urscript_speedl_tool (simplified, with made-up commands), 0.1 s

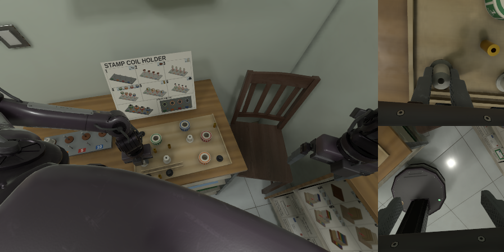R 344 432 134, 0 100 0, 93 0 -38, 110. L -206 695 244, 0 100 0, 97 0 23, 22. Base. Head 22 58. Camera 725, 0 85 53, 100 0 0

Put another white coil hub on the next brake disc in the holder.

right: speedl(in_tool([0.000, 0.000, 0.000, 0.00, 0.00, 0.00]), a=5)
right: rq_move(0)
left: speedl(in_tool([0.004, -0.010, -0.130, 0.00, 0.00, 0.00]), a=5)
left: rq_move(255)
set_base([0.000, 0.000, 0.00])
set_head([0.00, 0.00])
